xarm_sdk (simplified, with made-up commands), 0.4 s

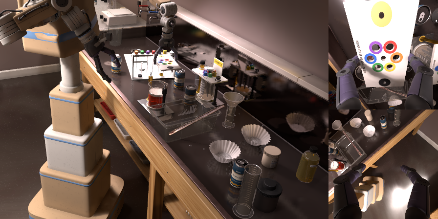R 415 -420 487, 54 17 -82, 3 -98 -18, 84, tips 0 -51 146, 0 50 146. L 437 340 238, 1 1 -100, 84 54 1, 113, tips 0 66 146, 0 -64 147. Base. Camera 885 -1581 1059, -19 84 -50, 96 26 7
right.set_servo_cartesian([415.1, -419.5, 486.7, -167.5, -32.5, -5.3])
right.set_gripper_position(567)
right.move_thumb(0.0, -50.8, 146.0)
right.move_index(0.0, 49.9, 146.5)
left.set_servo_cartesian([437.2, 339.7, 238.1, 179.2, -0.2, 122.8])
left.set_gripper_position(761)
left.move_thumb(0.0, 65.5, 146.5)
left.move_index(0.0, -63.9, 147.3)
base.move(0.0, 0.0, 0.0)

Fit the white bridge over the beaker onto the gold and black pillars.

right.set_servo_cartesian([415.0, -420.4, 486.7, -167.5, -32.5, -5.3])
right.set_gripper_position(569)
right.move_index(0.0, 50.1, 146.5)
left.set_servo_cartesian([436.8, 222.0, 234.3, 180.0, -0.1, 131.1])
left.set_gripper_position(660)
left.move_thumb(0.0, 26.6, 146.7)
left.move_index(0.0, -7.7, 142.4)
base.move(0.1, 0.0, 0.0)
